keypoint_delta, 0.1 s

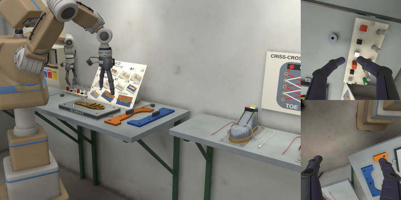R -197 337 1363, 0 100 0, -47 0 88, 126, tips 0 -74 146, 0 74 147. L -566 499 2177, 0 100 -1, 42 1 91, 26, tips 0 22 146, 0 -21 147. Base. Camera 593, 0 28 96, 100 0 0

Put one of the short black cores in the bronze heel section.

R500500500 L489524533501499508499500499t500500500i500500500 B500500500
